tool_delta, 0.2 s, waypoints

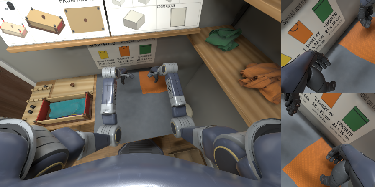R 100 615 485, 0 100 -1, -35 0 94, 47, tips 15 16 124, 21 78 125, 4 78 126, -13 79 122, -27 80 109. L -120 602 464, 1 100 4, -16 4 -99, 46, tips 15 -16 124, 21 -77 125, 4 -77 125, -12 -78 122, -28 -80 110. Base. Head 0 60. Camera 724, 0 87 50, 100 0 0

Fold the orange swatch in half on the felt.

R457511520500500500499t500500500i500500500m500500500r500500500l500501500 L547470526504501505501t500501500i500499500m500499500r500499500l500499500 B500500500
